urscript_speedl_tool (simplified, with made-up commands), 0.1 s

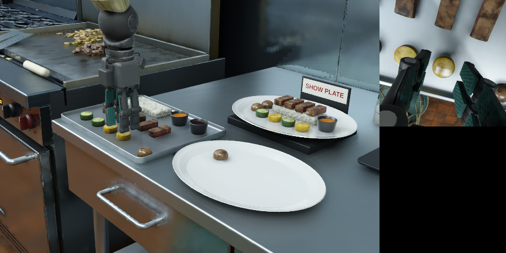R -152 407 1065, 0 100 1, 66 0 -75, 44. Camera 458, 1 37 93, 100 -2 0

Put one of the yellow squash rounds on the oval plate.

speedl(in_tool([0.009, 0.005, 0.062, 0.00, 0.00, 0.00]), a=5)
rq_move(155)
